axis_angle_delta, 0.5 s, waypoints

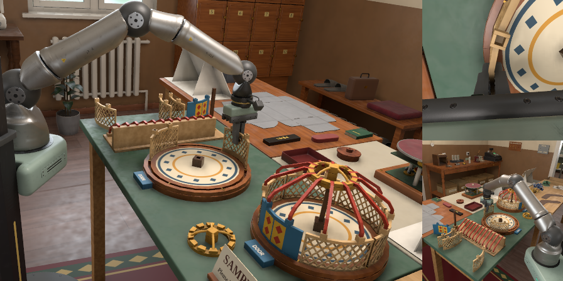R 288 -606 73, -3 -3 -100, -73 68 0, 6. Base. Camera -963 -712 596, 91 14 -39, 19 -98 10

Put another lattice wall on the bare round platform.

position: 0.0 0.0 -1.2; rotation: 0.67 -0.64 0.37 1.8; gripper: 0.0
base: 0.0 0.0 0.0
